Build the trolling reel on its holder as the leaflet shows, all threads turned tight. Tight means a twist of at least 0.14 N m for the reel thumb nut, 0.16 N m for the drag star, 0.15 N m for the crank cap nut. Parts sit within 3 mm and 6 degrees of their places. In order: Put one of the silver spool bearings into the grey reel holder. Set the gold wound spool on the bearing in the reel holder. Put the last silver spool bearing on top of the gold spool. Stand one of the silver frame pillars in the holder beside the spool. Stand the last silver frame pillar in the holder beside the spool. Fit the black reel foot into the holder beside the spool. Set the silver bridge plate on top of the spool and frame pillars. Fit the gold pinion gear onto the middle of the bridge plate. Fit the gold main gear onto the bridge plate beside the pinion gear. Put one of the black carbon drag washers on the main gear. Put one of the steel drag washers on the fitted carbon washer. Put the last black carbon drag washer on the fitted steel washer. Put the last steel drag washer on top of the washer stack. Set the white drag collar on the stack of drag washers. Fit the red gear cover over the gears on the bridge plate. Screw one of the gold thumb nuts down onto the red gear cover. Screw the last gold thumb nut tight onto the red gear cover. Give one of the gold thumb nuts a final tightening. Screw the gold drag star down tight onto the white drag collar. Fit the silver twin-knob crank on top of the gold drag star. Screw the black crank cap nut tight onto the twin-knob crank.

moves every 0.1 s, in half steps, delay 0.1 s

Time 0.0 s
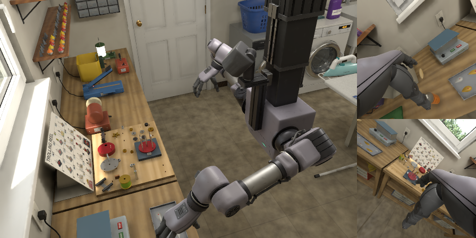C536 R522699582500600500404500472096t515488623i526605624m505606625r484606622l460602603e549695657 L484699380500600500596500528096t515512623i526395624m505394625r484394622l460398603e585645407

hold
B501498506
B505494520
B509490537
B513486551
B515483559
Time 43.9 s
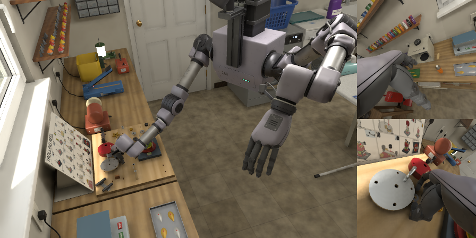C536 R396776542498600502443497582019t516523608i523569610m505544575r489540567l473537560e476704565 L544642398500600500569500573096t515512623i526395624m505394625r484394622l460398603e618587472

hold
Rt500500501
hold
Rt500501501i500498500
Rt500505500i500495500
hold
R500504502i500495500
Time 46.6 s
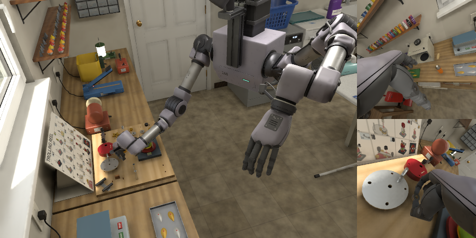C536 R398772544498600502443497582007t515529608i522559610m505544565r488542557l473539553e479710569 L544642398500600500569500573096t515512623i526395624m505394625r484394622l460398603e618587472

R500488500
R500476500
R500460500
R502444502500498500500
R513432505500488500500
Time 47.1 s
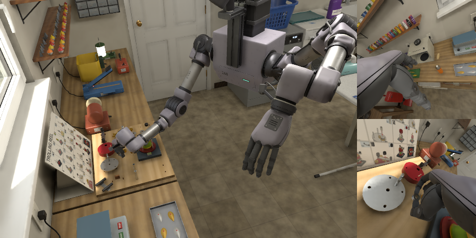C536 R398765544498600502443497582008t515529608i522559610m505545564r488542557l472539552e480711570 L544642398500600500569500573096t515512623i526395624m505394625r484394622l460398603e618587472

R523426509500478500500
R532434514500470500500
R536444518500466500500
R538460518502464500500
R538468516502464500500
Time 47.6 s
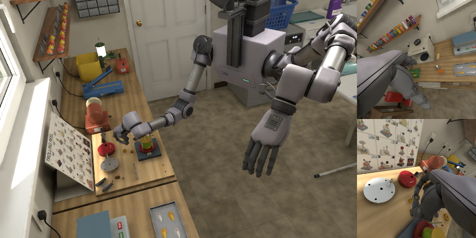C536 R406748548497600501425497566008t515529608i522559610m505545564r488542557l472539552e489719577 L544642398500600500569500573096t515512623i526395624m505394625r484394622l460398603e618587472

R538472516500464498500
R538476518500464498500
R538482518500464500500
R538486518500464500500
R538488518500464500500
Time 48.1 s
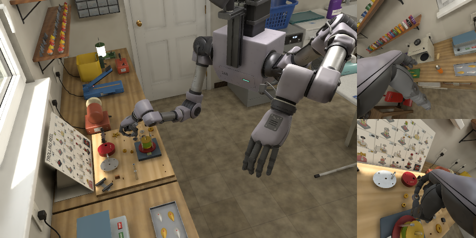C536 R416741552497600500407497536008t515529608i522559610m505545564r488542557l472539552e499727587 L544642398500600500569500573096t515512623i526395624m505394625r484394622l460398603e618587472

R538492518500464500500
R538496516500464500500
R538500518500464500500
R534506516500466500500
R534512516500468498500
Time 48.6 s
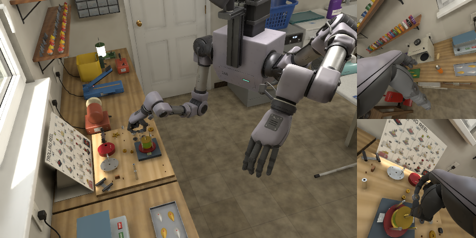C536 R427740557497600500400497503008t515529608i522559610m505545564r488542557l472539552e509731598 L544642398500600500569500573096t515512623i526395624m505394625r484394622l460398603e618587472

R530518513500472498500
R524524511500478500500
R515526506500484500500
R508524503500492500500
R502516502
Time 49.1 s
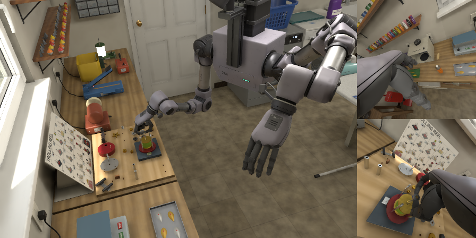C536 R433746560497600500402497481008t515529608i522559610m505545564r488542557l472539552e516733609 L544642398500600500569500573096t515512623i526395624m505394625r484394622l460398603e618587472

hold
hold
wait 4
R500502500
R502504498
R502506498
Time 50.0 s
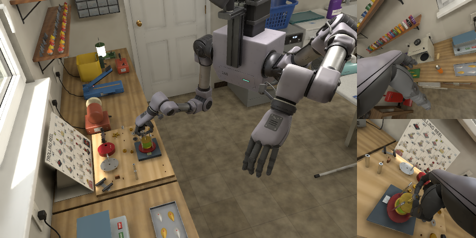C536 R433747560497600499402497481008t515529608i522559610m505545564r488542557l472539552e517733611 L544642398500600500569500573096t515512623i526395624m505394625r484394622l460398603e618587472

R500508500
R500510502
R500510500
R500508500
R500510500
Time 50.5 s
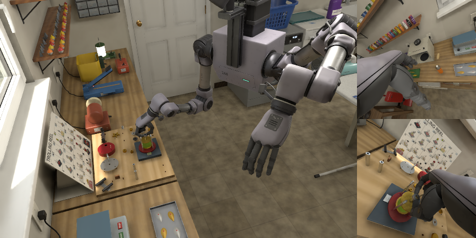C536 R434749560497600500402497481008t515529608i522559610m505545564r488542557l472539552e518733611 L544642398500600500569500573096t515512623i526395624m505394625r484394622l460398603e618587472

R500518500
R500524500
R500524500
R500520500
hold
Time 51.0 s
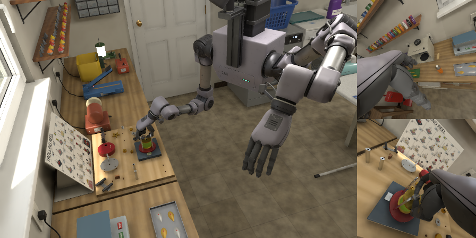C536 R433754560497600499402497481008t515529608i522559610m505545564r488542557l472539552e520733612 L544642398500600500569500573096t515512623i526395624m505394625r484394622l460398603e618587472

R500504500
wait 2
Rt501503499
Rt500501500i500499500
Rt500499500i500501500
hold
